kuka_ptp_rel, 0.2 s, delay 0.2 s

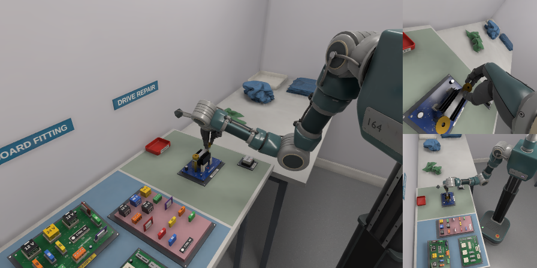R joints 2 13 34 101 -29 -107 78, 308 -510 104, -1 0 -100, -53 -85 0, 18, tips 16 30 124, 23 64 125, 6 63 125, -10 40 62, -21 39 56. Torso joints 889. Base. Camera 542 304 681, -21 -82 -53, -97 24 1

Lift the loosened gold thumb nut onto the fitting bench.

PTP_REL {A1 -10.55, A2 4.63, A3 1.97, A4 3.04, A5 17.08, A6 14.51, A7 -16.07}
GRIP(3.5)
SET_thumb({thumb_x -1.2, thumb_y 3.9, thumb_z -1.5})
SET_index({index_x -0.1, index_y -1.4, index_z -0.3})
SET_middle({middle_x 0.0, middle_y -1.2, middle_z -0.5})
SET_ring({ring_x 0.1, ring_y 0.5, ring_z -1.6})
SET_little({little_x -0.2, little_y 0.0, little_z -1.2})
SET_torso({t1 1.0})
